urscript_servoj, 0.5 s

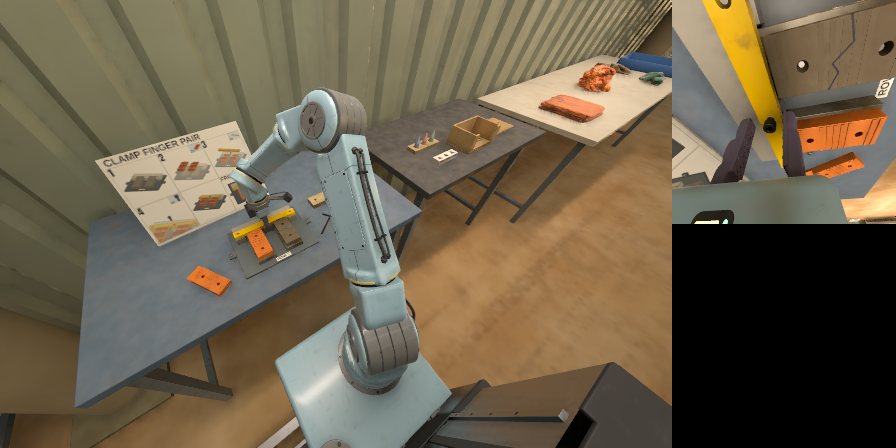R joints 18 41 38 104 -47 55 -70, 560 66 60, -1 0 -100, -100 -1 1, 34. Torso joints 501. Base. Camera 4 142 635, 55 -36 -76, -55 -84 0
servoj([0.3222, 0.7109, 0.6572, 1.8157, -0.8265, 0.9602, -1.2175])
rq_move(136)
set_torso([0.501])
set_base([0.000, 0.000, 0.0000])

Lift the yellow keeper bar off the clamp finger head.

servoj([0.3150, 0.7271, 0.6467, 1.8144, -0.8332, 0.9439, -1.2064])
rq_move(255)
